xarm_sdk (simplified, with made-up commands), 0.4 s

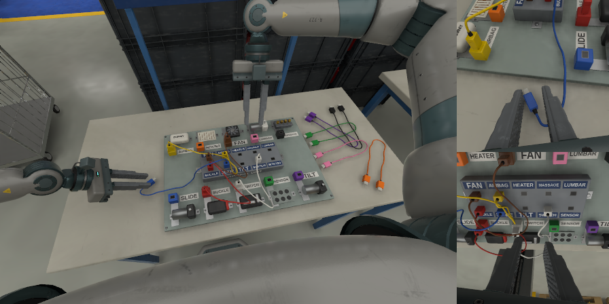R 491 -163 217, -46 8 -88, -17 -99 0, 33. L 441 227 37, 17 -66 -73, -96 -27 2, 29. Base. Head -11 57. Camera 124 -12 644, 53 -10 -84, -19 -98 0
right.set_servo_cartesian([491.3, -163.1, 217.0, 180.0, 27.8, -9.8])
right.set_gripper_position(218)
left.set_servo_cartesian([441.2, 227.3, 36.8, 178.5, -42.7, -73.4])
left.set_gripper_position(190)
base.move(0.0, 0.0, 0.0)
head.move(-10.9, 57.2)

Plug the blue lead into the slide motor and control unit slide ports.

right.set_servo_cartesian([491.4, -163.2, 217.1, 180.0, 27.8, -9.8])
left.set_servo_cartesian([443.5, 228.6, 33.4, 179.6, -39.7, -57.2])
base.move(0.0, 0.1, 0.0)
